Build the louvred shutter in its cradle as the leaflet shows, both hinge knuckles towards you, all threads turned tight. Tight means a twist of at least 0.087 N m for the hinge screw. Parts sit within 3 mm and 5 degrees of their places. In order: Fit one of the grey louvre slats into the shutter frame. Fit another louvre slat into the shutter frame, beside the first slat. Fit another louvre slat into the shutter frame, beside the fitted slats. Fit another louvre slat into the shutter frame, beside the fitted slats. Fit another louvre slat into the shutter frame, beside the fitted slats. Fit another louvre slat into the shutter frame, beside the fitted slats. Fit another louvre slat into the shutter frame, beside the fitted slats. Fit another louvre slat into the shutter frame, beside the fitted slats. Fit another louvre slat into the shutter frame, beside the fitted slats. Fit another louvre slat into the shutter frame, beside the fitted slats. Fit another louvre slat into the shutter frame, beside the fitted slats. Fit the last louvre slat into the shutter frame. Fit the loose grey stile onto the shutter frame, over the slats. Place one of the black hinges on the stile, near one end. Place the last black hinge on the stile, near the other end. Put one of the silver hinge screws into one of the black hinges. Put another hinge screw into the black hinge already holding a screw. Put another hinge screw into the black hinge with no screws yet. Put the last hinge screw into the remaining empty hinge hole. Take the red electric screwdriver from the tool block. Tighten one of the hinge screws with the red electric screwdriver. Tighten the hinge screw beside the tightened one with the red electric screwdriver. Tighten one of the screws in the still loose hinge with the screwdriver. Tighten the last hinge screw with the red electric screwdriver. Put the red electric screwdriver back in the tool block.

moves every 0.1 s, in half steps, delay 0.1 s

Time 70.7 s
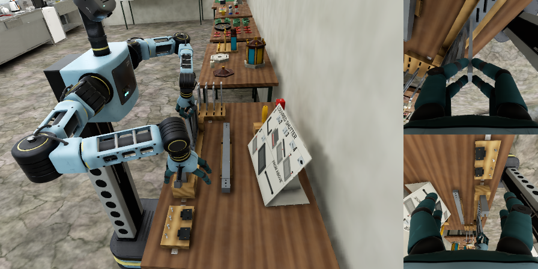C536 R481638389503595531400500510112t519434631i519566631m481566631r481434631e404586359 L470665526485596526416502446002t518508630i519490630m481489630r481508630e468592585

L497510507
L499508502504500502500
L507508495508500506500
L518510477514500511500
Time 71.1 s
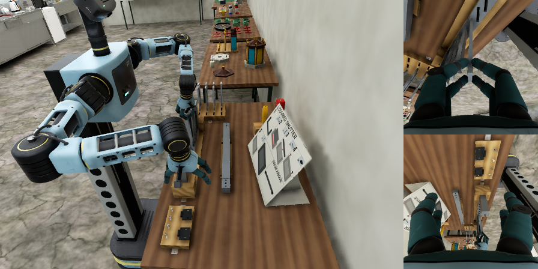C536 R481638389503595531400500510112t519434631i519566631m481566631r481434631e404586359 L470667526485595527416502446002t518508630i519490630m481489630r481508630e468592585

L526510468519498516500
L521508470516500512500
hold
L502500496
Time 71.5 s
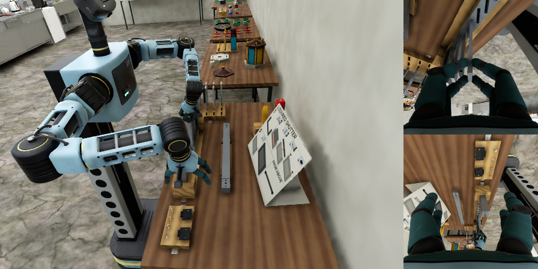C536 R482639389503595531400500510112t519434631i519566631m481566631r481434631e404586359 L473668521477591536416500446002t518508630i519490630m481489630r481508630e474595575

Lt500491496i500518491r500483492
hold
Lt500493497i500514494m500514493r500487494
L501502498502500501500t500498499i500505498m500505498r500495498
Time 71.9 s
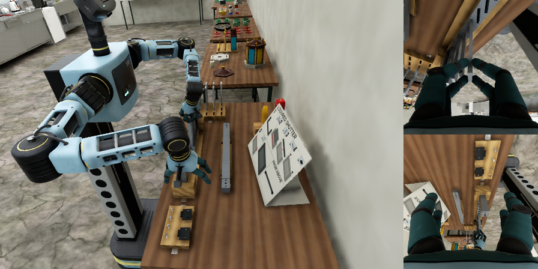C536 R481638389503595531400500510112t519434631i519566631m481566631r481434631e404586359 L473668521478590536416501446002t518508630i519490630m481489630r481508630e475595573

L501506494t500501500i500499500m500499500r500501500
Lt500503500i500497500m500497500r500503500
L499500497502498501500t500504500i500495500m500495500r500505500
L497472501t500511500i500489500m500489500r500512500e502484501
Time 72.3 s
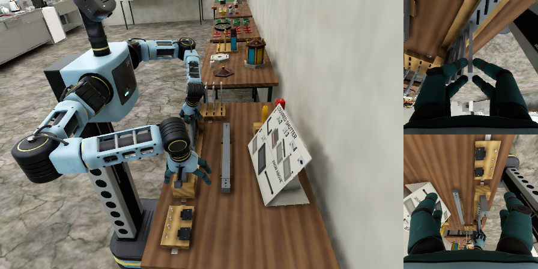C536 R481638389503595531400500510112t519434631i519566631m481566631r481434631e404586359 L474669520477590537416501446007t518511630i519487630m481487631r481511631e475595572

L500444509500500500500i500492500m500492500e499466511
L510430534500506500500
L521436563500512500500i500498500r500503500
L533460593499518502500
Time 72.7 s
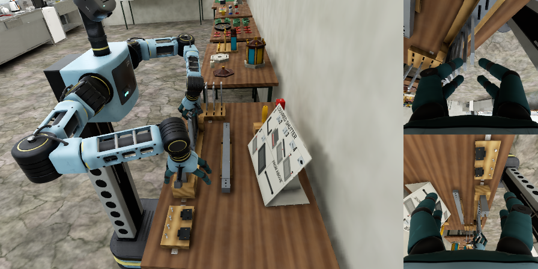C536 R481639389503595531400500510112t519434631i519566631m481566631r481434631e404586359 L475661523477590537415501447026t518521630i519479630m481479631r481521631e475591574

L538482614499522502500t500500501i500499501
L542496625502526501500
L544502630503526499500
L545502628503528499500
